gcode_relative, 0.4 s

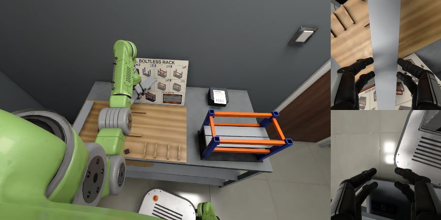R 158 -220 516, -1 -21 -98, -31 93 -19, 40, tips 18 -28 147, 18 28 147, -18 28 147, -18 -28 147. L 548 364 1026, -4 -2 -100, 28 96 -3, 51, tips 18 32 146, 18 -35 147, -18 -33 146, -18 33 147. Base. Head 20 55. Camera 101 26 1625, 54 20 -82, 34 -94 0

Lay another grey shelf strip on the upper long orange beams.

T1 G91 G1 X0.0 Y0.0 Z0.0 A0.0 B0.0 C0.0 S39.8
T2 G91 G1 X26.2 Y-90.0 Z29.3 A0.5 B0.4 C-9.9 S35.8
